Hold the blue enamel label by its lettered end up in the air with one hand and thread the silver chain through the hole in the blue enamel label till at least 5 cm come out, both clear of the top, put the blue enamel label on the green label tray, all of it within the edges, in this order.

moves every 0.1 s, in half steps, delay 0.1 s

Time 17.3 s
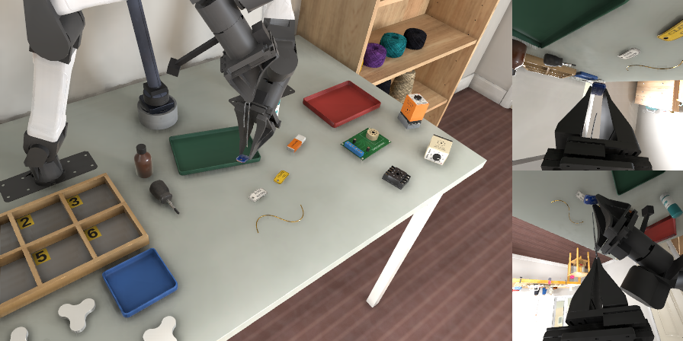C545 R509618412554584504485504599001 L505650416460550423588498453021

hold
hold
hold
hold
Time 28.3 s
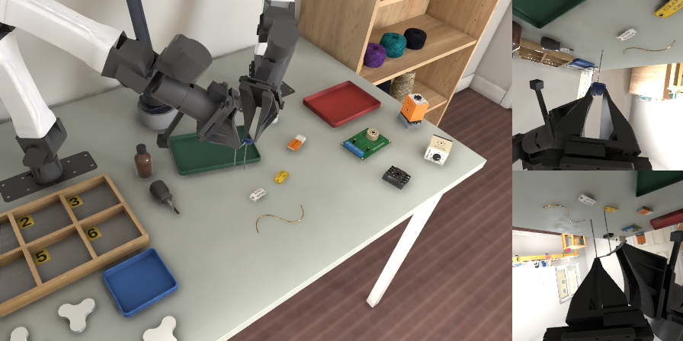C545 R506642406583555506488508599001 L507639419465543417591496459021

hold
hold
hold
hold
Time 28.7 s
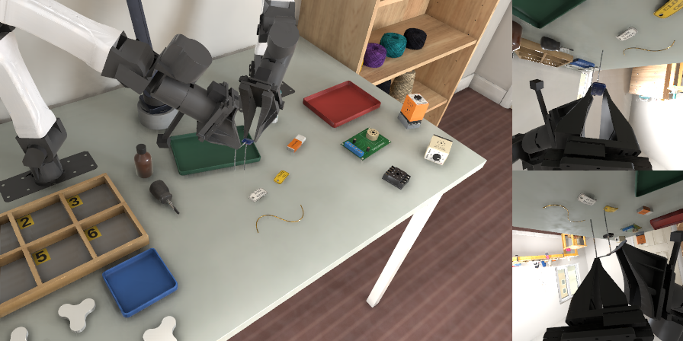C545 R506643406583555506488508599001 L507639419465543417591496459021

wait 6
R498490498499496494519
hold
hold
hold
hold
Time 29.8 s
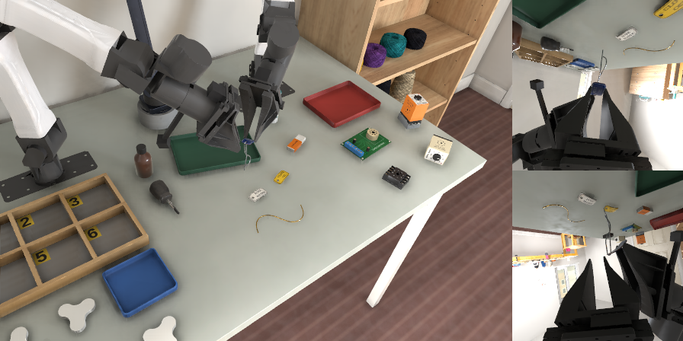C545 R506642406583555506488507599020 L507639419465543417591496459021

hold
hold
hold
hold
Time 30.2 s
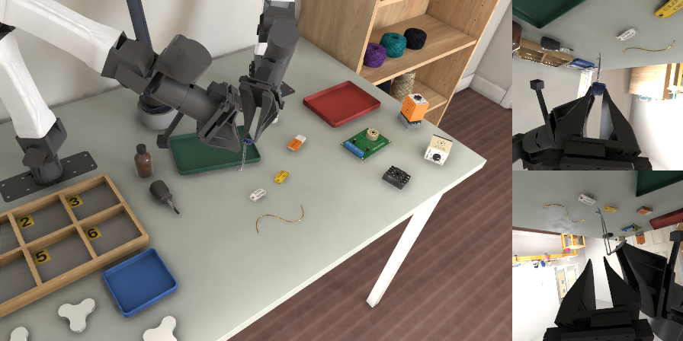C545 R506642406583555506488507599020 L507639419465543417591496459021

hold
hold
hold
hold
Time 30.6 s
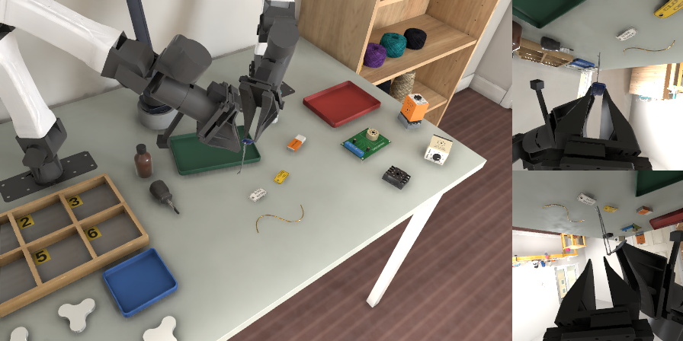C545 R506642406583555506487507599020 L507639419465543417591496460021

hold
hold
hold
hold
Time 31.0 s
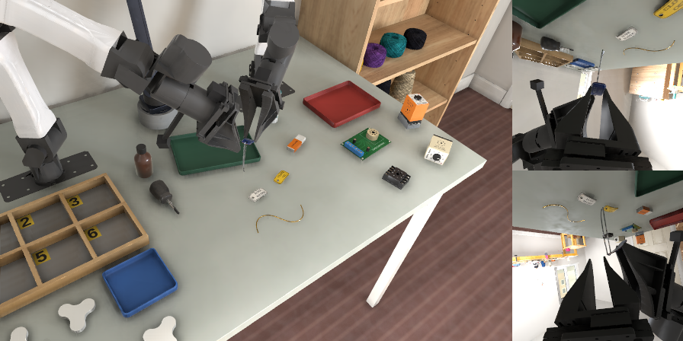C545 R506642406583555506488507599020 L507639419465543417591496460021

hold
hold
hold
hold
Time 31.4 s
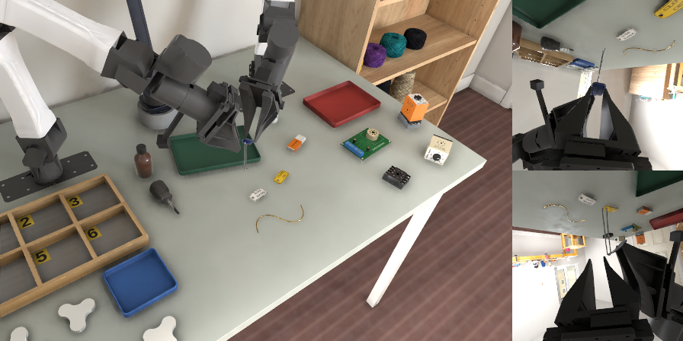C545 R506642406583555506488507599020 L507639419465543417591496460021

hold
hold
hold
hold
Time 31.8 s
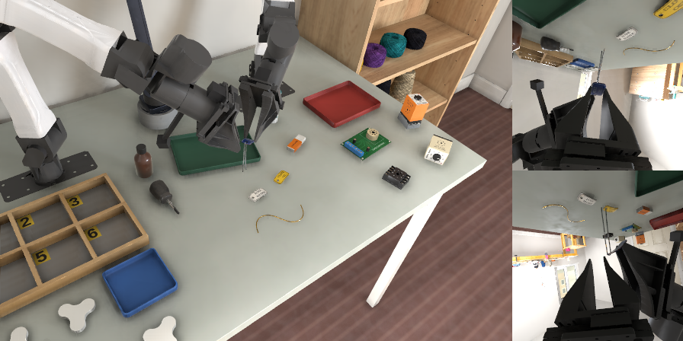C545 R506642406583555506488507599020 L507639419465543417591496460021

hold
hold
R494480489498502498500
R490470478498508502504 L502496500498498502500
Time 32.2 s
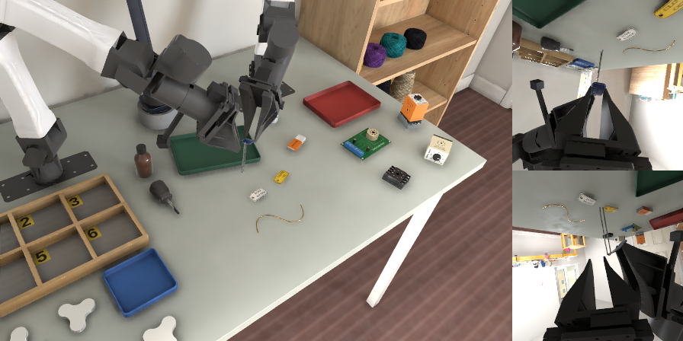C545 R506642406583555506488507599020 L507639419465543417591496460021

R476466465496512509500 L491498504505502497500
R463462452497514518504 L478502508512506490500
R449468439496518530500 L454506517523510488500
R433480428498522540505 L432506525533514486500
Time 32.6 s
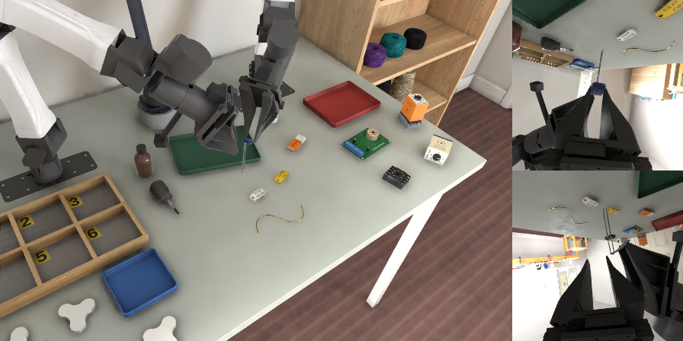C545 R505642404581558504490507599028 L506640419464544417591496459021

R415490422501524549500 L412514534542518482500
R405498422501526555503 L403528546552522476500
R401504423503526560500 L406544561554522472500
R400508429503524560503 L419558572557520470500
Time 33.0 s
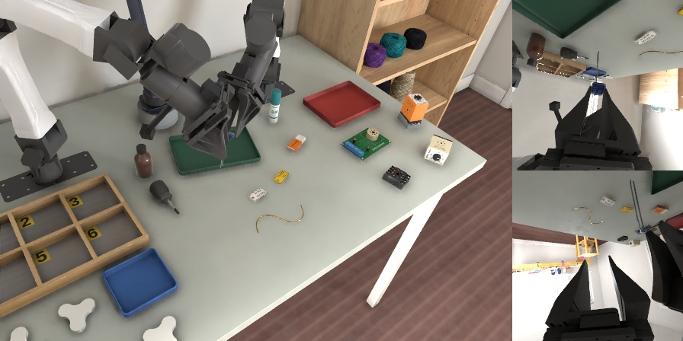C545 R498636393573568496500506600036 L493639421458555428585497448021

R406508441503520556500 L448580586555516470500
R414504450503516547500 L476596591549512471500
R430504464502512539500 L497592579531512480500
R448504473502508531500 L508580561513512488500
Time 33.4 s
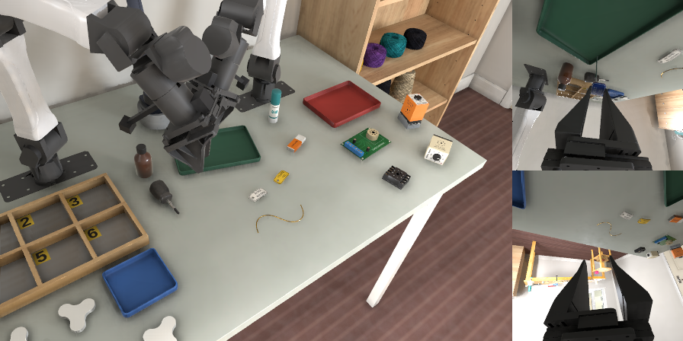C545 R488635384557582490510505599039 L480647430457574448578501437021

R462504484 L524580552505508495500
L533570539496506499500
L530552524
L526542513
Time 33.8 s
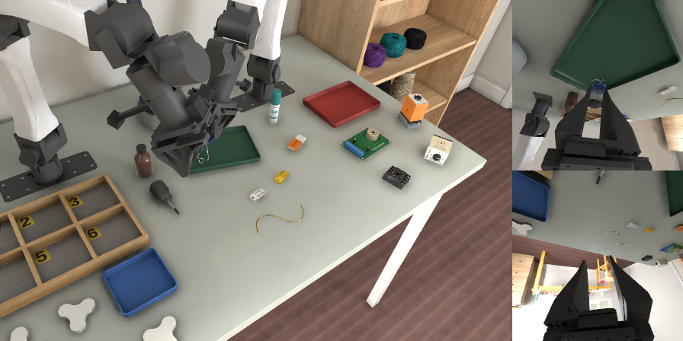C545 R483635382548587490513505599039 L484661441461582458576502435021

L519538508
L511534506
L505526503
L502520498
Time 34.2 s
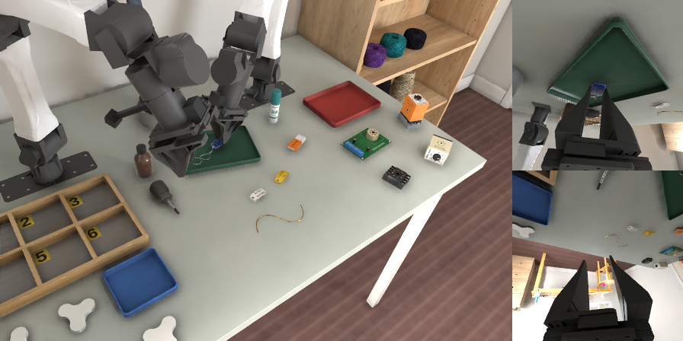C545 R482636382546588490513505599039 L488668445461581456576501435021

L501512496
L497506493
L499506496
L500508498
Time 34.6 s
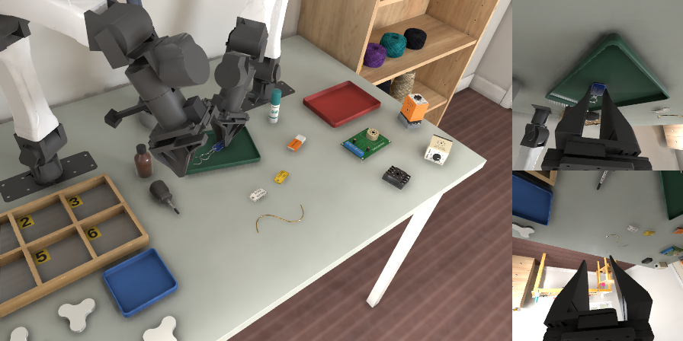C545 R482636382546588490513505599039 L489670445460580455575501434021

hold
hold
L502508500498502500517
hold
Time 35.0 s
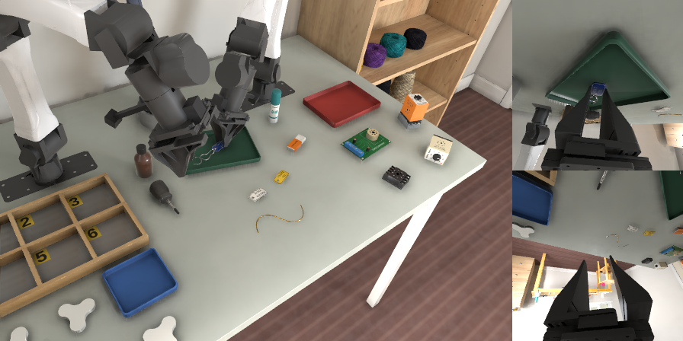C545 R482636382546588490513505599039 L488670445459579454575500434021

hold
L504508501498502500500
L504504501
L502486500498500500500
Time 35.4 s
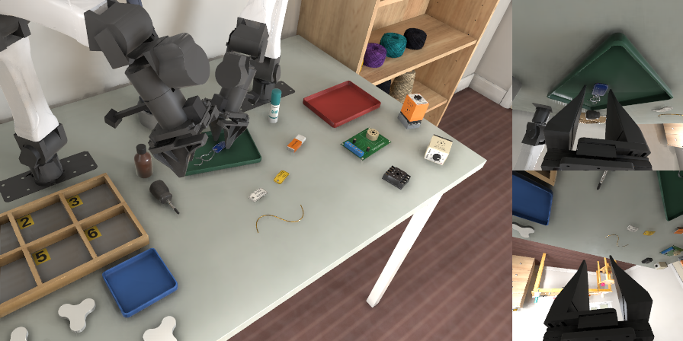C545 R482636382546588490513505599039 L488670445459579454575501434038

L500464500
L500438502
L502410502
L504386501498498500500
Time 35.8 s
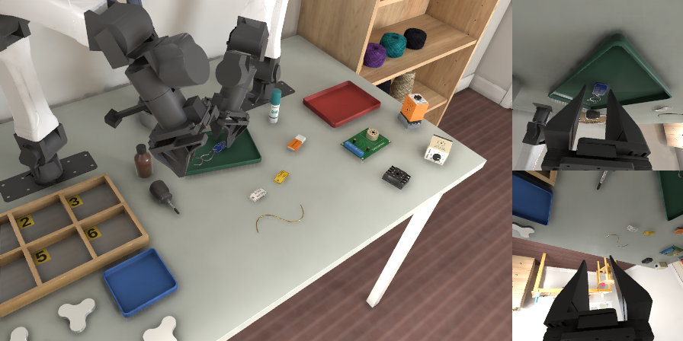C545 R482636382546588490513505599039 L488669445459579454575501434038

L507380505
L511394518
L513414525
L515440529511498494500
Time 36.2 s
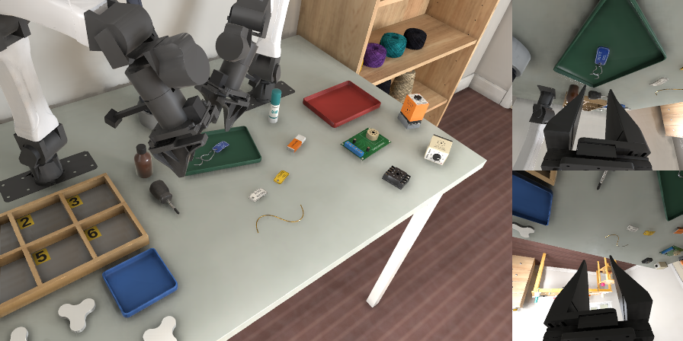C545 R482636382546588490513505599039 L487652442457575450575499434038

L513462527
hold
L509488518
hold
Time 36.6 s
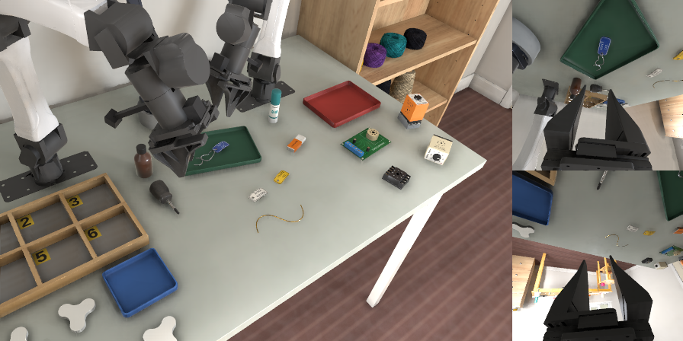C545 R482636382546588490513505599039 L488645444458577453575500434038

hold
hold
hold
hold
